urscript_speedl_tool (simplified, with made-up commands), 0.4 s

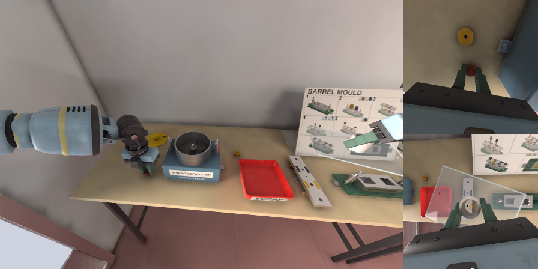R 431 247 273, -5 88 47, 99 -2 14, 41. L -212 449 324, 0 100 0, 99 0 -16, 20. Base. Head 2 39. Camera 469, 0 63 78, 100 0 0

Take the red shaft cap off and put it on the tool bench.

right: speedl(in_tool([0.000, 0.000, 0.000, 0.00, 0.00, 0.00]), a=5)
right: rq_move(182)
left: speedl(in_tool([-0.001, -0.001, 0.017, 0.00, 0.00, 0.00]), a=5)
left: rq_move(255)
set_base([0.000, 0.000, 0.000])
set_head([0.00, 0.00])
